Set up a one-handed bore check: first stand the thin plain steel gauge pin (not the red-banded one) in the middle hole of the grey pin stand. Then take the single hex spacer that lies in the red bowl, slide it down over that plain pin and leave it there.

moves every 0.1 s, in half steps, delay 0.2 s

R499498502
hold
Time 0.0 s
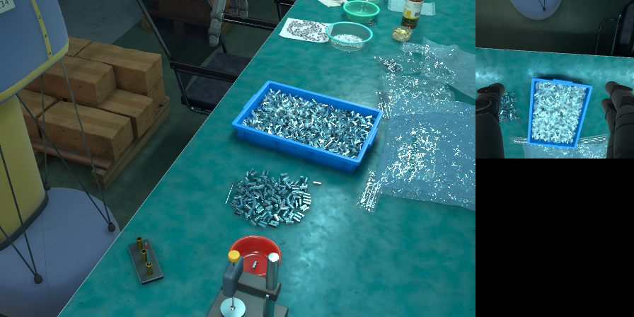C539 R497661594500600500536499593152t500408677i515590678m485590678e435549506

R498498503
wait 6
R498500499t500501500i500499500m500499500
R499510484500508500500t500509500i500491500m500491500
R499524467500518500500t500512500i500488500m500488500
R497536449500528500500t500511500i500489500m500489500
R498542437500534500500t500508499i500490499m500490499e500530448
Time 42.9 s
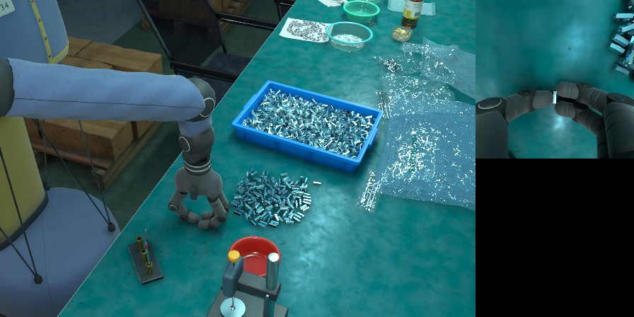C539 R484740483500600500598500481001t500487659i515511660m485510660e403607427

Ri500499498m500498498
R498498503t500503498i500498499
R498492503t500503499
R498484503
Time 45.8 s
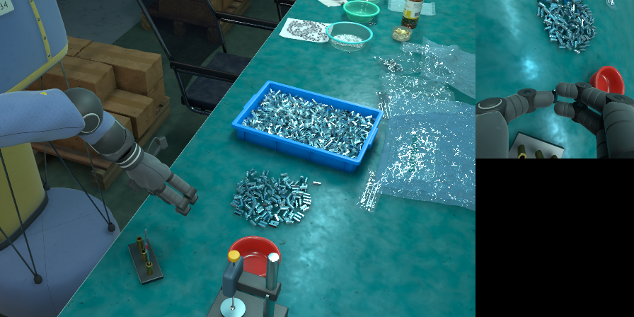C539 R474716473557582509565462434000t500487659i515510660m485510660e345615401

R477482484513522470500e400534493
R477482484513522470500e406532498
R477482484512524469500
R474484484512524469500
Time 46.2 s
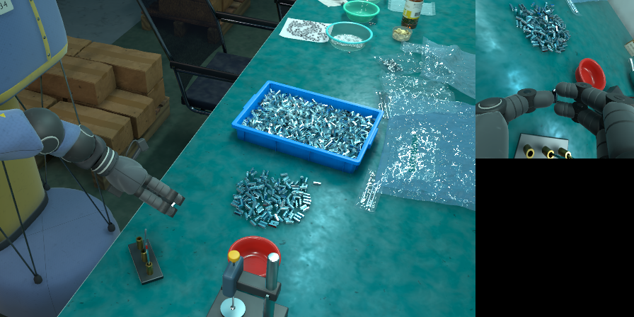C539 R470712469573568505544458421000t500487659i515510660m485510660e326621398

R475482483512524469500
R478482482512524469500
R478482482512524469500
R478484482512524469500
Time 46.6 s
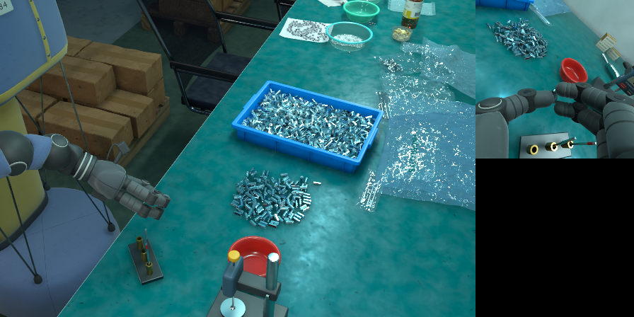C539 R465708464586551495520459411000t500487659i515510660m485510660e310628398

R478484482511524466500i500498499m500499500
R478484482511524466500
R479486481510526468500
R481486479510526468500t500501499i500499499
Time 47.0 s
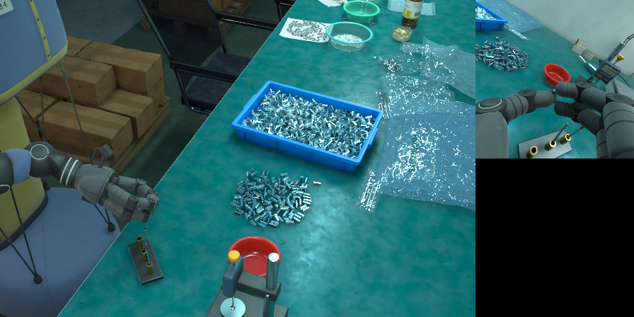C539 R461705460593533484496466406000t500487659i515510660m485510660e304635399

R481488479510526468500
R482490480509524470500
R487496481508522474500
R494508484504518481500e535568513
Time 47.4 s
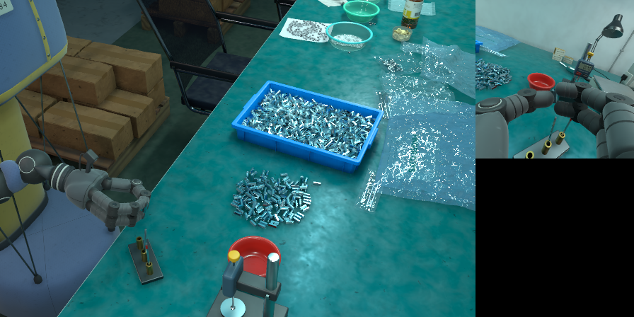C539 R456702454594516470474478406000t500487659i515510660m485510660e310645400

R501518488502514487500e522564513
R503516495e512544511
Re507518505
hold
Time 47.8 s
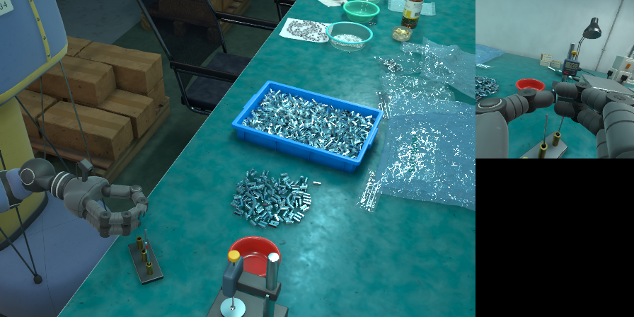C539 R455704450592507461462486409000t500487659i515510660m485510660e316657402

R499496504500500497500
hold
hold
R508498506498500506500
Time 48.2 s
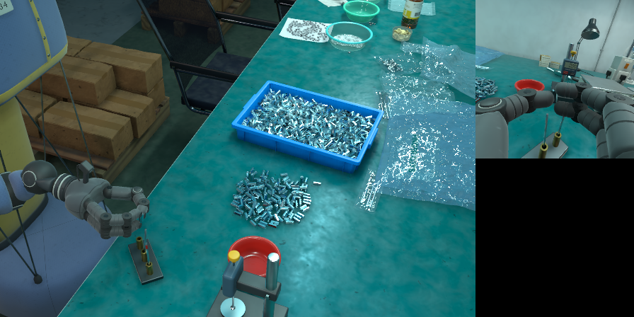C539 R455704450592506460461487409000t500487659i515510660m485510660e317660403

R514500508499500512500
R515498506499502512500
R513498506500500510500
hold
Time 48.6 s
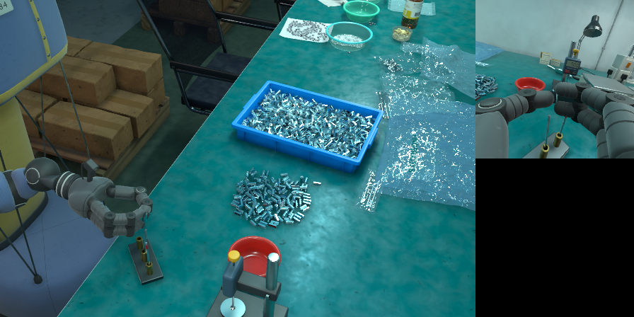C539 R457704451591510460462484409000t500487659i515510660m485510660e318659403

hold
hold
hold
hold
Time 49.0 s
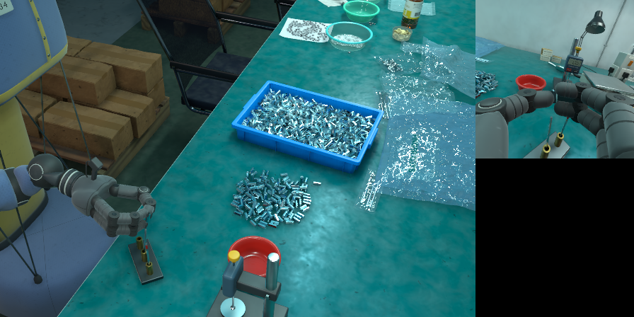C539 R458705451591513460462483409000t500487659i515510660m485510660e319658403

hold
hold
R499496504
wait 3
R495506504
R490516503
R492518501
R496514502
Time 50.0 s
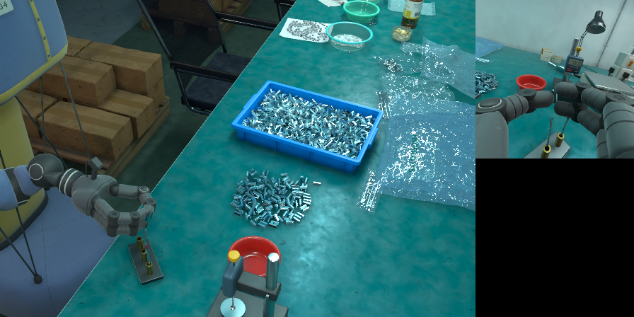C539 R458705451591513460463483409000t500487659i515510660m485510660e318658403

R498510503
R498508503
R496506502
R498506503
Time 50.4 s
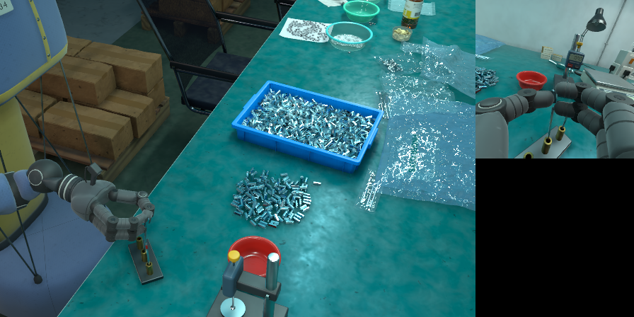C539 R457709451591513460463483409000t500487659i515510660m485510660e318660403

hold
hold
hold
R498498503502500501500m500498499
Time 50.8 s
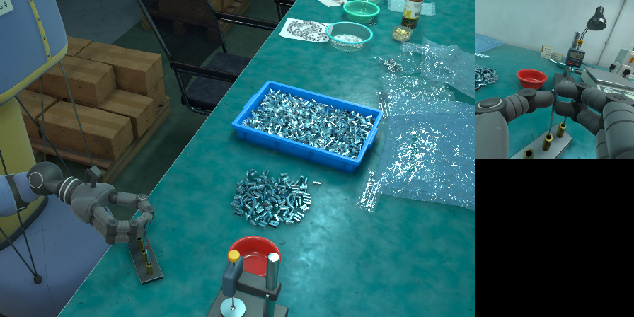C539 R457711451591513460463483409000t500487659i515510660m485510660e319661403

R497498500
R497498500m500499499
R500500500
R502500501
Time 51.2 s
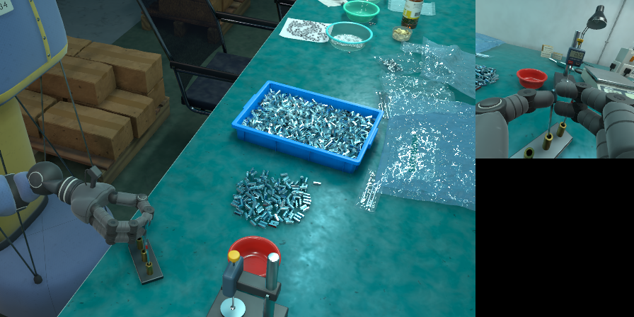C539 R457711451591514460463484409000t500487659i515510660m485510660e318660403

R503500502
hold
hold
R499498502
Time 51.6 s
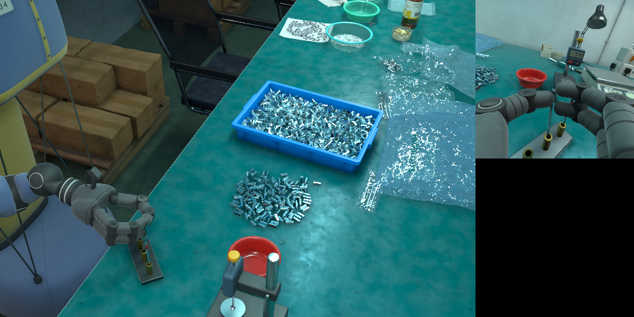C539 R457711451591514460463484409000t500487658i515510660m485510660e318661403

hold
R499500502
R499504502
R498504503502502497500e506500499
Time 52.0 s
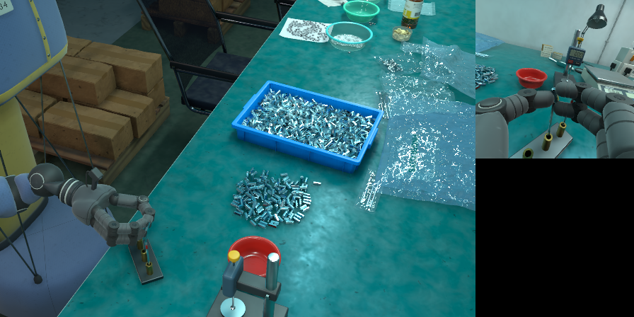C539 R458712451591514460463484409000t500488658i515510660m485509660e318661403

R496504502506502492500
R496506502506500492500
R498506503503500492500e489516505
R498502503
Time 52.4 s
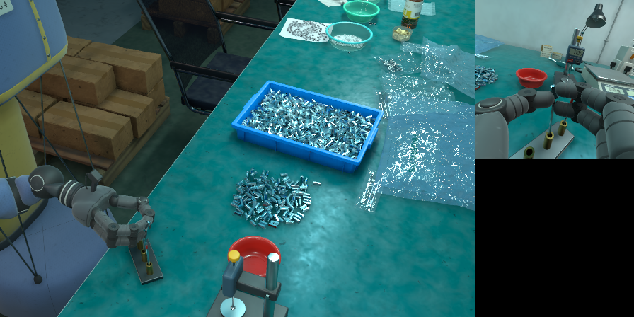C539 R457713451591513460462487409000t500488658i515510660m485509660e320662404

R498500503501500498500
hold
hold
hold
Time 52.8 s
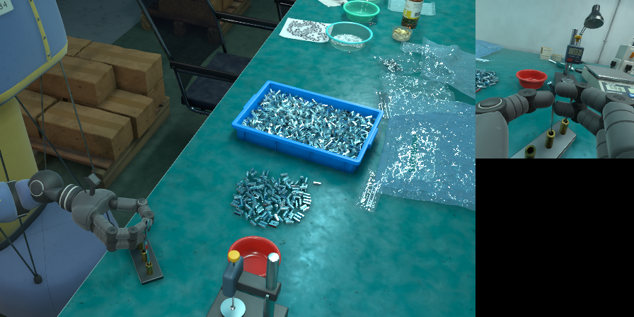C539 R457714450591511460461490408000t500488658i515510660m485509660e318664404

hold
R500494503
R500492503
R500488503
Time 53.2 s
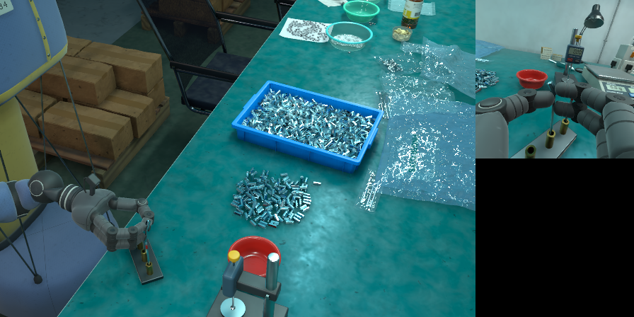C539 R457714450591511460461490408000t500488658i515510660m485509660e318664404

R500486503
R500484503
R499486502
R499490502
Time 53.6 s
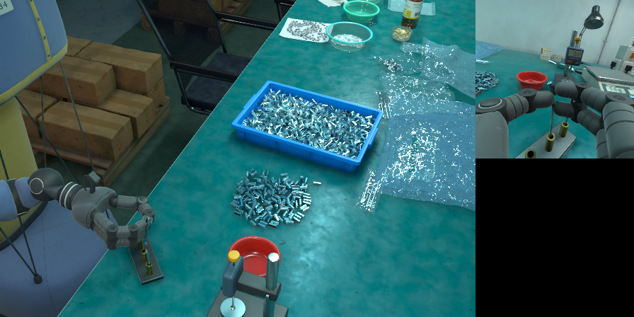C539 R457712450591511460461490408000t500488658i515510660m485509660e318663404

hold
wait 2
R499488502
R502478501
R503468502
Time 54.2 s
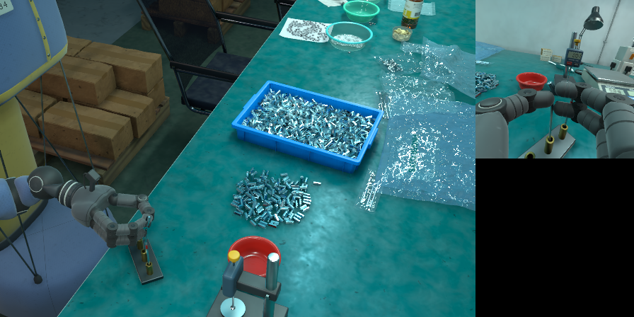C539 R457711450591511460461490408000t500488658i515510660m485509660e318662404

R505464503
R506464509
R509468521
R513478534497494508500e506482495
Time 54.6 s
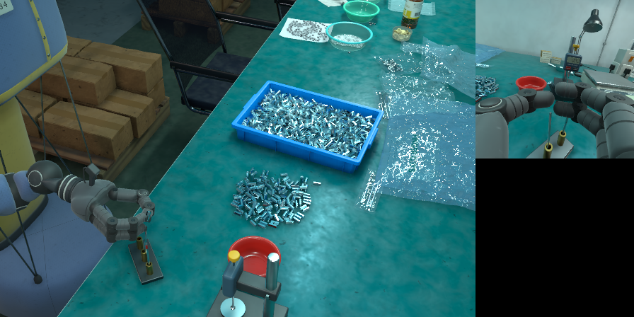C539 R458706450591511460461490408000t500488658i515510660m485509660e317660403

R517486541494486515500e492460490
R514490539492480521500e470438487
R512496535492478526500
R508498530490478528500
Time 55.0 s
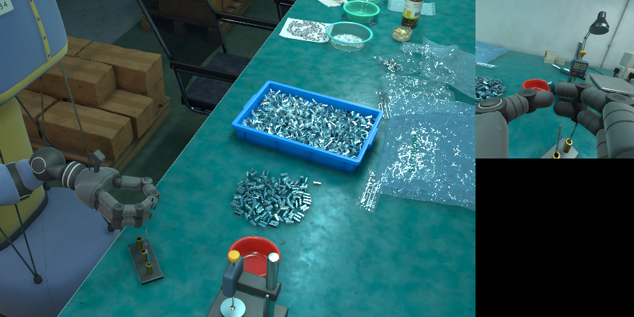C539 R461701456592515464466486407000t500488658i515510660m485509660e318657402

R508502527492476529500
R508506527492476529500
R507508525492476529500
R508510523492476529500
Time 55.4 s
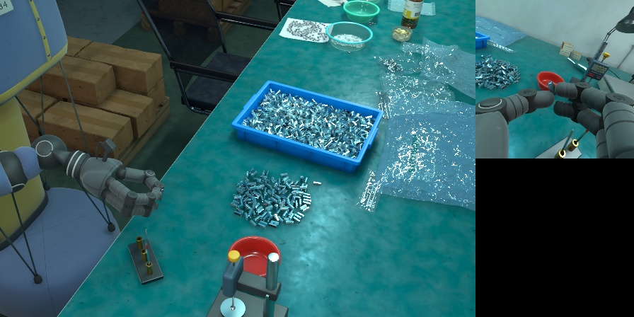C539 R464702463593529476483475405000t500488658i515509660m485509660e312645400

R508514520493476531500
R508518520491476533500
R509518521491474533500
R511518520490474535500
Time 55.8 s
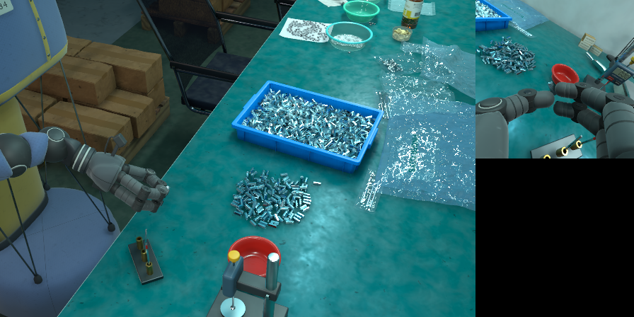C539 R466705468588545488504467406000t500488658i515509660m485509660e311635399

R511520520489476534500e565462494
R511520520490476532500e569466499
R511520522490476532500
R511518520489478534500
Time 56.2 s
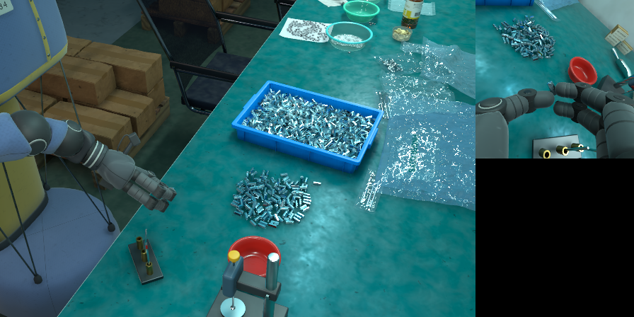C539 R468710472578563498528463411000t500488658i515509660m485509660e321629398

R512516521489478534500
R512520521489476534500
R512522521490476532500
R511522520490478532500
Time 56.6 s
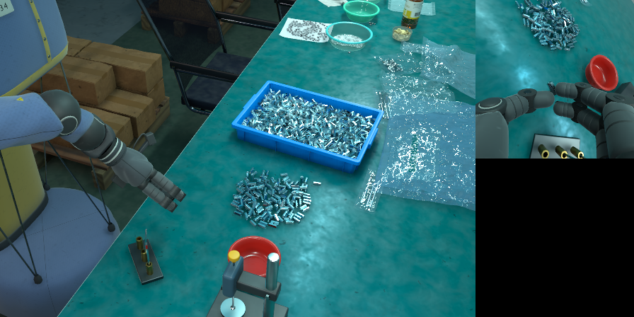C539 R470715476562578505550465421000t500488658i515509660m485509660e338623399

R511524520490478532500
R509524519490476532500
R508526516488476531500
R508526513488476531500e595478535
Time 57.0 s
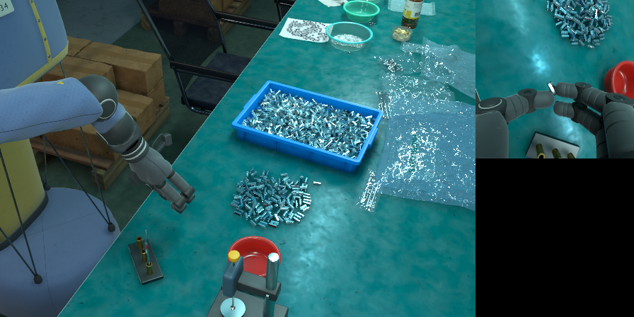C539 R472720480542590508570473434000t500488658i515509660m485509660e357619403

R508528513488476531500
R506526509489478529500
R504524508490480528500
R503522507491482523500
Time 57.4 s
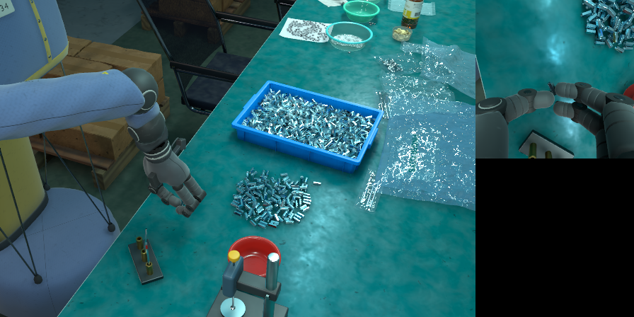C539 R473727482520598506585485449000t500488658i515509660m485509660e376614411

R503520507492486519500
R501514506494490513500
R502506504
hold
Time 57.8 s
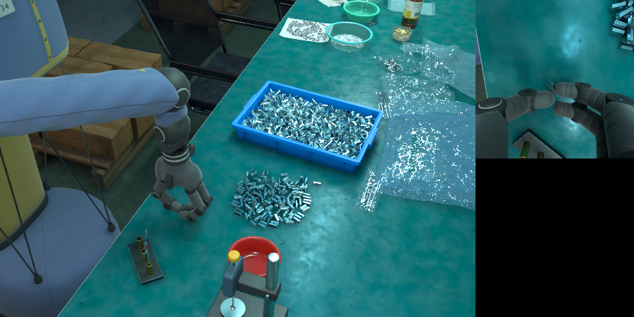C539 R474732483503600501592498462000t500488658i515509660m485509660e390614418

R499498502499500502500
hold
hold
hold
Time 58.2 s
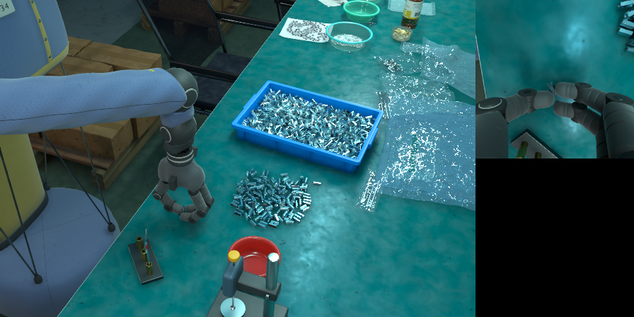C539 R474734483500600500593500464000t500488658i515509660m485509660e394614420

hold
hold
R497496500
hold
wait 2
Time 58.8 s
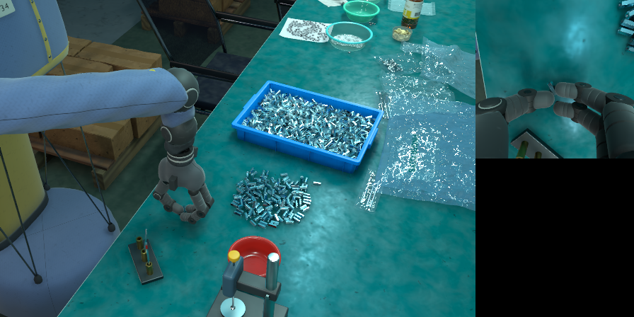C539 R474734483500600500593500464000t500488658i515509660m485509660e394614420

R499508502
R499518502
R499522502
R500518503
R498514503
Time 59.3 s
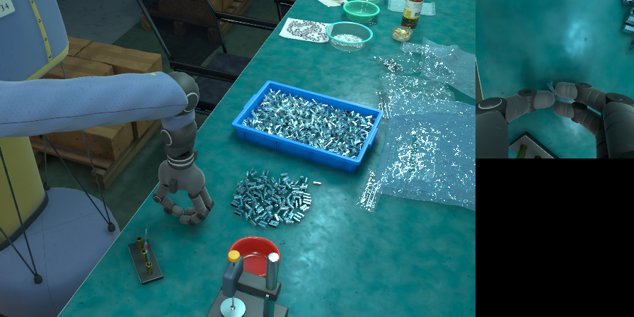C539 R474736483500600500593500464000t500488658i515509660m485509660e394615420

R498508503
R499502502
hold
R499498502
